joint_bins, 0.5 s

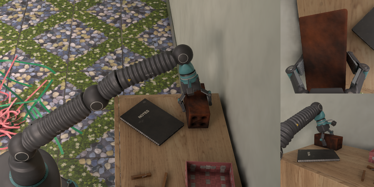R joints 87 46 20 -18 97 91, 30 -728 856, -30 -29 -91, 1 95 -30, 93. Torso joints 155. Camera -1289 -420 2148, 74 -4 -68, -5 -100 1

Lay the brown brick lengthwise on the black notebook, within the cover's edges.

128 124 133 128 128 128 223 128
